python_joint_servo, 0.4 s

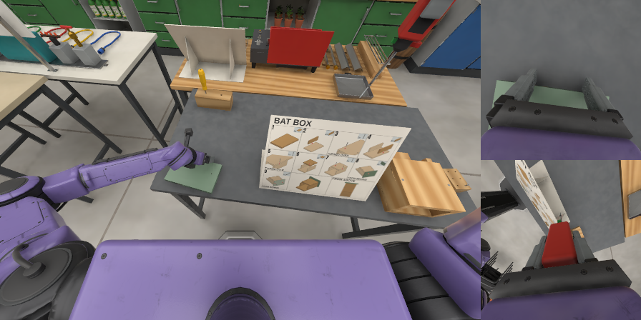R joints 155 25 32 51 78 152 -124, 504 -347 525, -3 -3 -100, 92 -40 -1, 46. L joints 62 61 92 124 20 70 39, 485 171 24, 50 -15 -85, -28 -96 0, 90. Torso joints 797. Base. Head 0 60. Camera 117 -1 636, 50 0 -87, 0 -100 0
right.servo_j([2.698, 0.438, 0.550, 0.896, 1.364, 2.647, -2.164])
right.gripper.move(0.046)
left.servo_j([1.088, 1.072, 1.604, 2.164, 0.351, 1.222, 0.676])
left.gripper.move(0.090)
torso.move(0.797)
base.move(0.000, 0.000, 0.000)
head.move(-0.001, 1.052)

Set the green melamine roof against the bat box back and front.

right.servo_j([2.702, 0.437, 0.549, 0.898, 1.364, 2.650, -2.165])
right.gripper.move(0.036)
left.servo_j([1.052, 1.170, 1.570, 2.317, 0.195, 1.318, 0.845])
